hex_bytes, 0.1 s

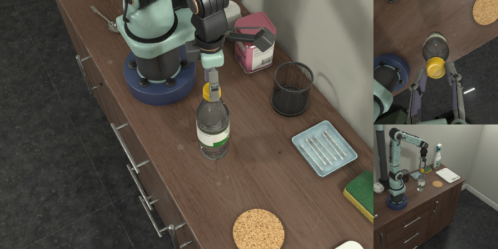R -4 664 501, 0 100 0, 16 0 -99, 30. Camera 1714, -6 84 53, 100 7 0

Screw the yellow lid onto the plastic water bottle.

83B8EA7F8800800800FFF
